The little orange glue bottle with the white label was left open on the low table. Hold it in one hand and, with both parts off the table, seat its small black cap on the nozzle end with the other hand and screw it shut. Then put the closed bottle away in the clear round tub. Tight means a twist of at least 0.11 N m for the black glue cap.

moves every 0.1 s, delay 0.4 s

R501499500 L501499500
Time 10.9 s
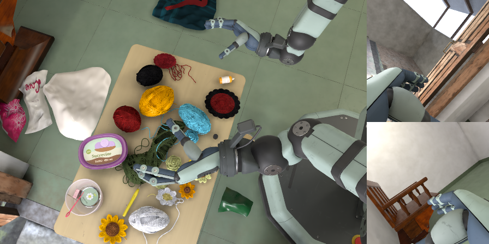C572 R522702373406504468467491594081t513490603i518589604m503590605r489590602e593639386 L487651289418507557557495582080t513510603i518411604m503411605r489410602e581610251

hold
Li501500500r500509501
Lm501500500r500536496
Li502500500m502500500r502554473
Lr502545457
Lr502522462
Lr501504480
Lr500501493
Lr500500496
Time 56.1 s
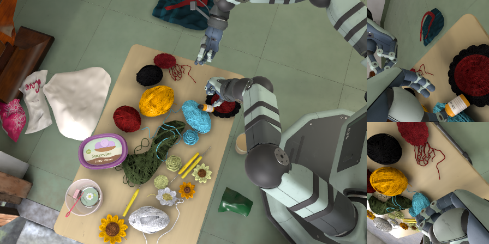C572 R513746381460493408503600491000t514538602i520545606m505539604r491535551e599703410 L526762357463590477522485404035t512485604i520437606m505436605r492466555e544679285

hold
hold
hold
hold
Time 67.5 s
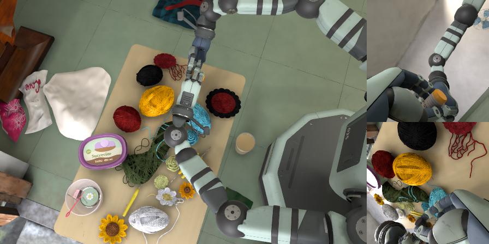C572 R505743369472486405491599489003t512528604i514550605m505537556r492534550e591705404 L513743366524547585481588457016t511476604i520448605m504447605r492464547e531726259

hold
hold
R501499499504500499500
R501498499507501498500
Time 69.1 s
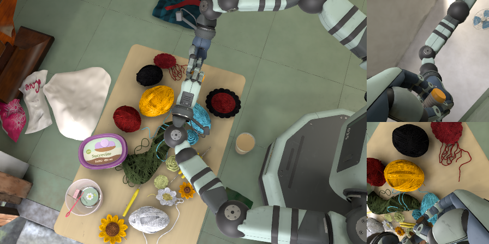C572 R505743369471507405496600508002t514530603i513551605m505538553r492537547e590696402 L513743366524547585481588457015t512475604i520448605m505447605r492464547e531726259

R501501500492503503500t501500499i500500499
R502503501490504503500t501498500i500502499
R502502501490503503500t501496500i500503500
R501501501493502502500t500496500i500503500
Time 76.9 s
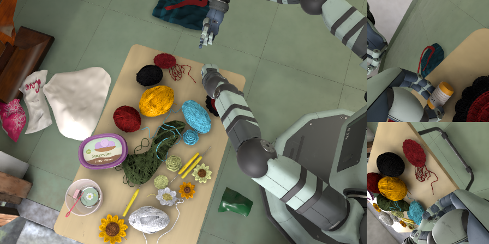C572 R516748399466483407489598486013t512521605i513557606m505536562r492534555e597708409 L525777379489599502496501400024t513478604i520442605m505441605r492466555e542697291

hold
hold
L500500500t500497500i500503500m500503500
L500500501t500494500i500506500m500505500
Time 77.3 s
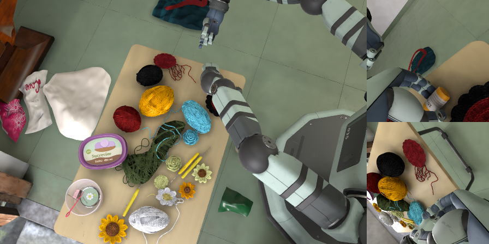C572 R516748399466483407489598486013t512521605i513557606m505536562r492534555e597708409 L527777379500600496494496400029t512481605i520440606m505440605r492466556e544699294

Li500506500m500506500
Lt500495500i500507500m500506500
Lt500499500i500502500m500501500
Lt501489497i499506498m500505498r500500499
Lt503478492i499510496m499509495r500500497
Lt504471488i498514495m499513494
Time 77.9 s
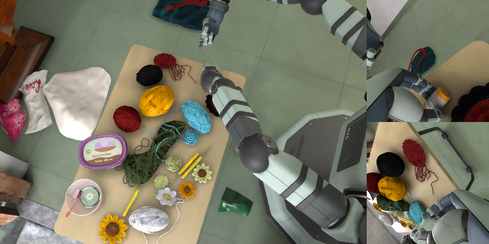C572 R516748399466483407489598485013t512521605i513557606m505536562r492534555e597708409 L527778379500600496495496400021t512478605i520444606m505444606r492466556e544699295

hold
Li498515495m500513495r500500498
Lt503473489r500500498
Lm499513494r500500498
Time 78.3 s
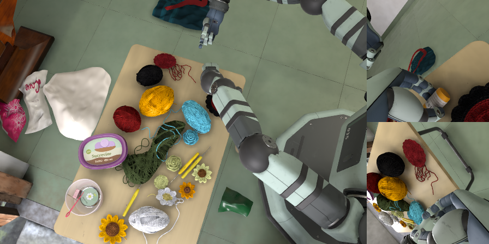C572 R516748399466483407489598485013t512521605i513557606m505536562r492534555e597708409 L527778379500600496495496400018t512477605i520446606m505445605r492466555e544699295

L500498499
Rt500497500i500503500 L499491498502501500500t503473488r500500498
L499482497504501500500
L497472496507501499500
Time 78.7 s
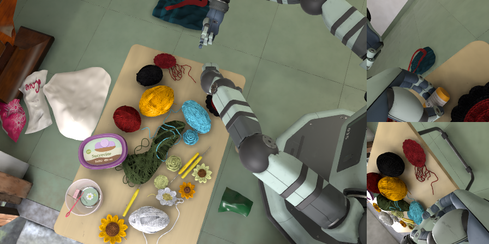C572 R516748399466483407489598485013t512521605i513557606m505536562r492534555e597708409 L527778379500600496495496400016t513475604i521447606m506446605r492466552e544699295

L496465495510502498500r500499498
L492464492516504498500e481496464
L491467489522506497500e477507455
L489474487526506496500e479515455
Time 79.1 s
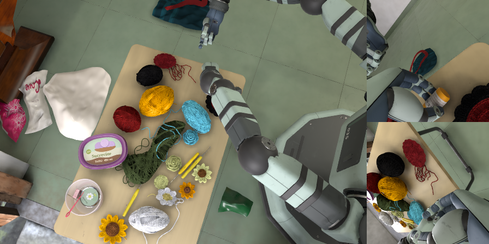C572 R516748399466483407489598485016t512520605i513559606m505536562r492534555e597708409 L526774379500600499494499400016t512475604i521447606m504446605r492466550e543697292

R500499498 L490479488526506496500r500499499e484522460
R498498492 L489483488526506497500
R495498484499499501500 L489485488526506497500
R492497474497498501500 L489487488526507497500
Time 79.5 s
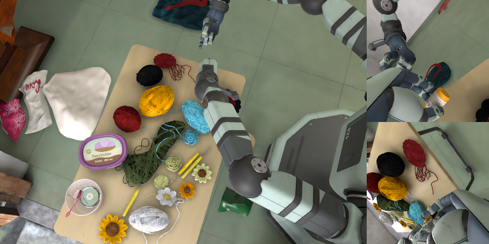C572 R516748399466483407489598485017t512519605i513560606m505536562r492534555e597708409 L523760376504598521489521403016t512475604i521447606m504446605r492465548e535694278

R490497467497497501500 L489487490525506496500
R489496465497497501500 L491489491523505497500
R490497468497497501500 L492491492520505498500
R492497474 L494493494515504498500
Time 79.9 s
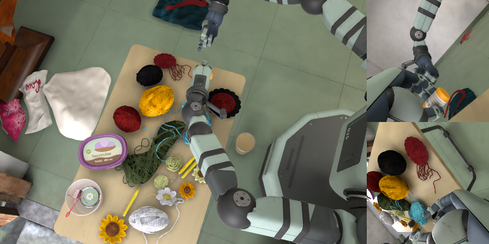C572 R514747396467482407489598485017t512519605i513560606m505536562r492534555e597708409 L519752373512583555483556419016t512475604i521447605m504446605r492464547e530704263

R494497482499499501500 L496495496510503498500
R498498490 L499496497506501499500
hold
L501499500
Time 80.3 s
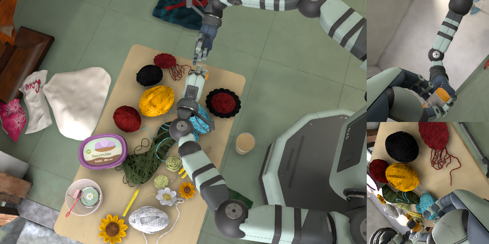C572 R510746382471477407488597480017t512519605i513560606m505536562r492534555e595710407 L515746369520559578480580444016t512475604i521447605m504446605r492464547e530719259

hold
R500499499
R500499497500499501500
R499499495501499502500
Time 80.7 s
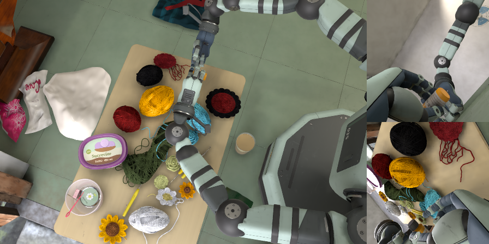C572 R508746377472476407488597479017t512519605i513560606m505536562r492534555e594710407 L514745368523551583480586452016t512475604i521447605m504446605r492464547e531724260

R498500493501499503500
R498498491501499503500
R499498490501500502500
R499497492 Li497515494m500512495r500499500
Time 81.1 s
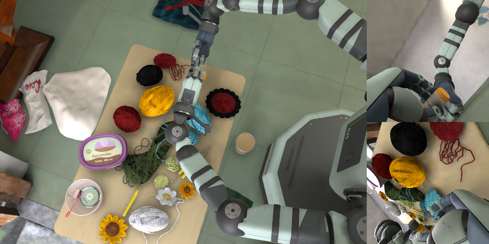C572 R508746377473476407487597479017t512519605i513560606m505536562r492534555e593710406 L513745368523551583481586452016t512475604i521447605m504446605r492464547e531724260

R499498494
R499499495
R500499497
hold
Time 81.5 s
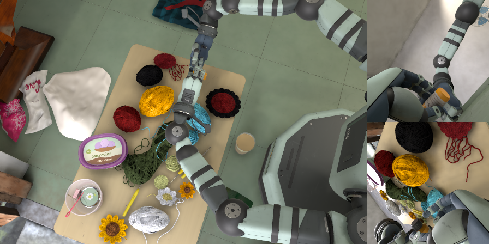C572 R507745374475476406484597480017t512519605i513560606m505536562r492534555e593710406 L513745368523551583481586452016t512475604i521447605m504446605r492464547e531724260

hold
Rt500503500i500497500
Rt500506500i500494500
R500499500t500506500i500494500
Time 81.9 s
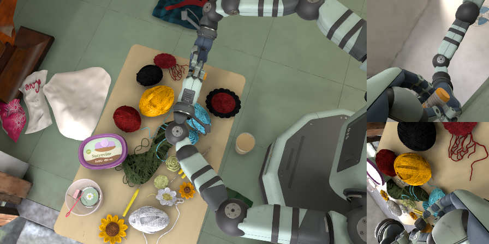C572 R507745372474476406484597480017t512519605i513560606m505536562r492534555e593710406 L514745368523551583481586452016t512476604i520447605m505446605r492463547e531724260

Rt500505500i500493500
Rt500505500i500493500
Rt500505500i501493500
Rt500505500i500498500
Rt501508497i502489496m500500499
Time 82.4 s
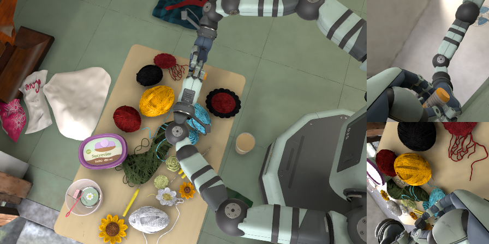C572 R507745372474476406484597480009t512524605i513555606m505536562r492534555e593710406 L514745368523551583481586452016t512476604i520447605m505446605r492463547e531724260

Rt502517494i504481492m500500497r500500498
Rt503524489i505474487
Ri503476488m500500497r500500497
Ri501476488m500500497
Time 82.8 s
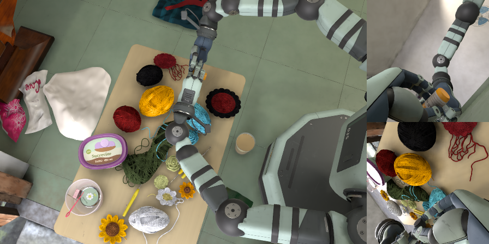C572 R507745372474476406484597480005t512527605i513552607m505536562r492534555e593710406 L513745368523551583481586452016t512476604i520447605m505446605r492463547e531724260

Rr500500498
Rt502518492i503483491m500500497r500500498
hold
R501498499m500500497r500500498
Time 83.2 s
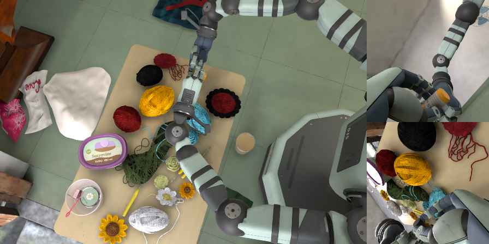C572 R507745372474476406484597480000t513533603i515543603m505537559r492534553e593710406 L513745368523551583480586452016t511476604i520447605m505446605r492463547e531724260

hold
Rm500500498r500501498
hold
Lt505473488
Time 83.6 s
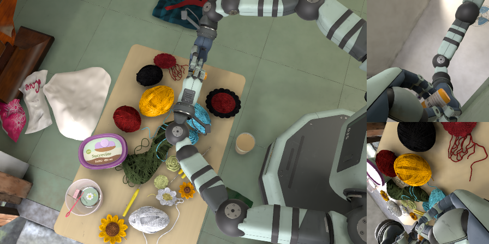C572 R507745372474476406484597480000t512533603i514543603m506537556r492534551e593710406 L514745368523551583480586452016t511476604i520447605m505446605r492463547e531724260

Rm500501499r500501499
hold
hold
Rt498489500i499505500m499500504r500501499
Rm499500505
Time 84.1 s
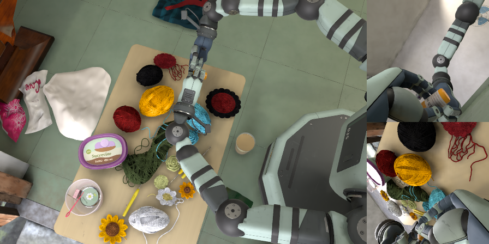C572 R507745372474476406484597480000t512533603i514543604m506537554r492535548e593710406 L514745368523551583480586452016t512475604i520447605m505446605r492463547e531724260

Rt499489500
Rt499485500i500505500m500500504
Rt499492500i500505500m500499503
Rt499498501m500499503
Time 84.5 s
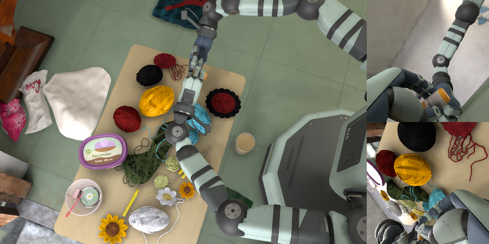C572 R507745372474476406484597480000t512533603i514544603m505538554r492536548e593710406 L514745368523551583480586452016t512475604i520447605m505446605r492463547e531724260

Rt499503501i499505500m500498502
Rt500504500i499506500m500498502
Ri498507501m500498502
Rt500500501i501508501m500499502
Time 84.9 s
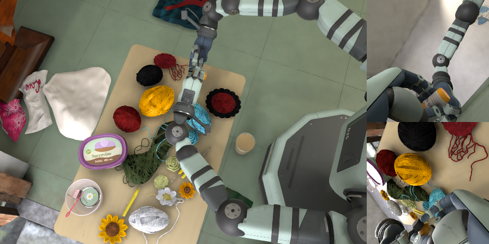C572 R507745372474476406484597480015t510517603i514550603m505537560r492536547e593710406 L513745368523551583481586452016t512475604i520447605m505446605r492463547e531724260

Ri503505502m500499503
Rt500498501m500499503
Ri503501501m500497501
Rt500499500i502500500m500499503
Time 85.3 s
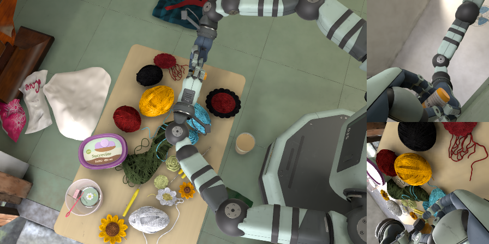C572 R507745372474476406484597480013t510521603i513557604m505535563r492536547e593710406 L514745368523551583481586452016t512475604i520447605m505446605r492463547e531724260

Rm500500503
Rm500500504
Rm500500503
Rm500499503
Rm500499503
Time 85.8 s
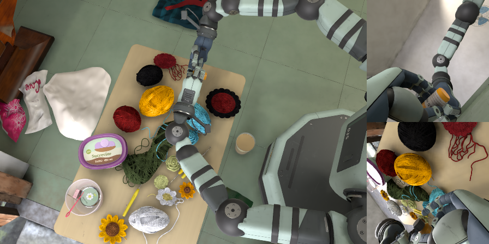C572 R507745372474476406484597480016t510519604i517561605m505532566r492536547e593710406 L514745368523551583481586452016t512475604i520447605m505446605r492463547e531724260

Rm500499503
Rm500499503
Rm500499503
Rm500500503
Rm500500503
Rm500500503
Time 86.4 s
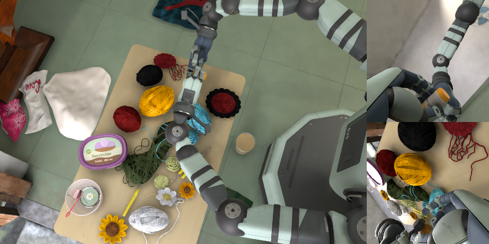C572 R507745372474476406484597480015t510518604i517561605m505531574r492536547e593710406 L514745368523551583481586452016t512475604i520447605m505446605r492463547e531724260

R500500500500499501500t503502500i496502500m500502492r500498508 L500499499500501500500
R500501504501496502500i495498500m500506485 L500498499499504499500
R500501508502494503500r500498507 L499498498499507498500
R499499508502493504500i498497500 L499498498499509498500
R499499504502493504500t501503500i500498500 L499499497499508498500
R500499501502495502500t501510498i501492498m500500498r500500499 L500499498499505499500
Rt500501500i500499500m500500501r500501500
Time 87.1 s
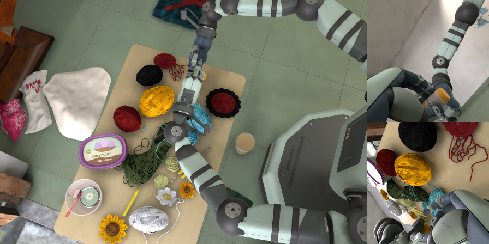C572 R507746373477476406483597480016t512520604i514562605m505533569r492534553e592710405 L513745368525552582480586452016t512475604i520447605m505446605r492463547e531724261

Rt500497500m500500501
Rr500500501
R501499499
R501498496
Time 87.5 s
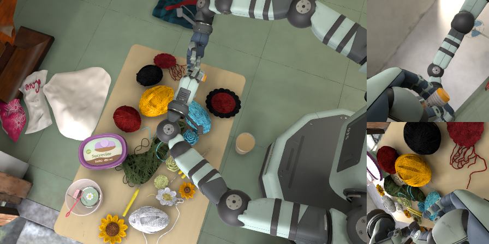C572 R506746375487479403481596481012t513523604i513558605m505537562r492534555e586710400 L513745367535552578477585453016t512475604i520447605m505446605r492463547e533726266

R501497492
R500496491
R500496492
R500497494
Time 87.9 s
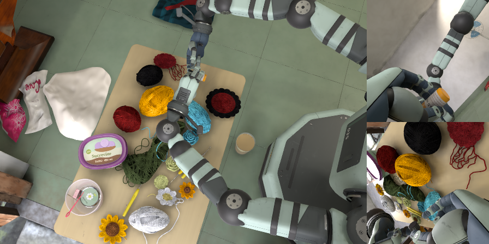C572 R506746375487479403481596481015t513521604i513559605m505537562r492534556e586710399 L513745367535552578477585453016t512475604i520447605m505446605r492463547e533726266

R500498496
R501499497
R501499498
Lt505473489i497516494m500512495
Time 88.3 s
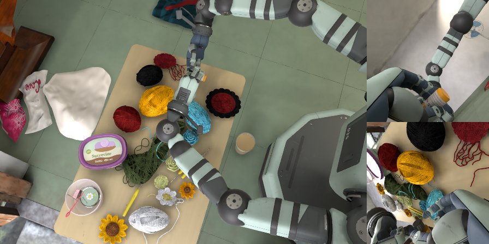C572 R506745372487479403481596481015t513520604i513559605m505537562r492534556e587709400 L513744367535552578477585453016t512475604i520447605m505446605r492463547e533726266

hold
Rt500501500i500499500
Rt500504500i500496500
hold
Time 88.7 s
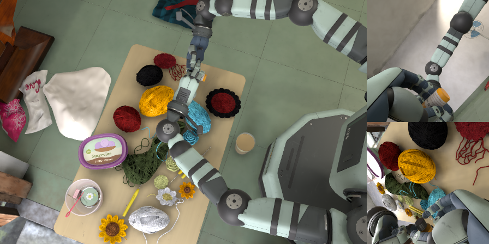C572 R506744371487479403481596481015t513520604i513559605m505537562r492534556e587709401 L513744367535552578477585453016t512475604i520447605m505446605r492463547e533726266

Rt500504500i500495500 Lt503472489m499510496
Rt500503500i500495500
Ri500501500
Rt500503501i500501500
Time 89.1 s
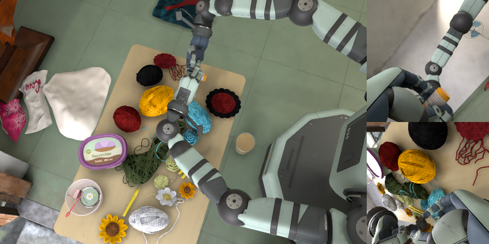C572 R506744371487479403481596481013t513521604i513558605m505537562r492534556e587709401 L513744367535552578477585453016t513476604i518447605m506447605r492463547e533726266

hold
Rt500504500
Rt500506500
Rt500506500
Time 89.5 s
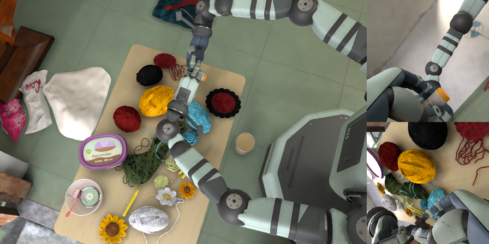C572 R506744371487479403481596481008t513525604i513554606m505537562r492534556e587709401 L513744367535552578477585453016t513476604i518447605m505447605r492463547e533726266

Rt500501499i500497499 Lt502472488i500515494m500511495
Rt500506497i501491497m500500499r500500499
Rt501511495i502485496m500500497r500500497
Rt501516494i502485495
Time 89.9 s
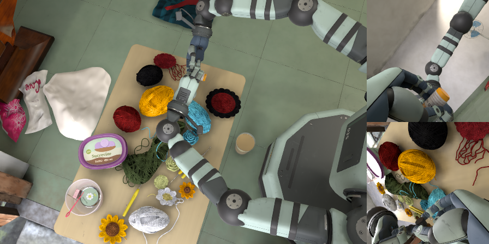C572 R506744371487479403481596481005t513529605i513556606m505537563r492534556e587709401 L513744367535552578477585453016t513476604i518447605m505447605r492463547e533726266

Rt502516494m500500497
Rm500500497r500500498
Ri502487496r500500498
Rm500500497r500500498
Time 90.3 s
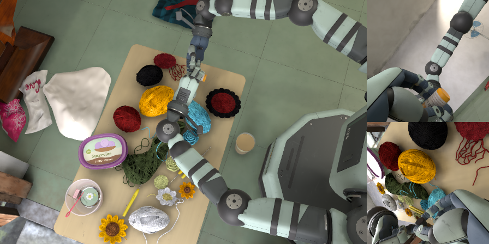C572 R506744371487479403481596481003t513529604i513553605m505537562r492534555e587709401 L513745367535552578477585453016t512476604i520447605m506447605r492463547e533726266

Rt502512496i502490497
Rt501504499i501496499m500500501r500500501
Rt500499500i500500499
Ri500501500
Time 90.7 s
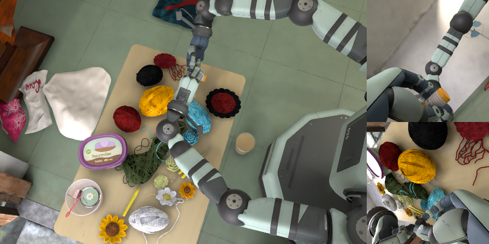C572 R506744371487479403481596481002t513530604i513553605m505537558r492534551e587709401 L513745367535552578477585453016t512476604i520447605m506447605r492463547e533726266

Rt500499500
Ri500501500
Rt500499500i500502500
hold
Ri499500500 Lt504472488
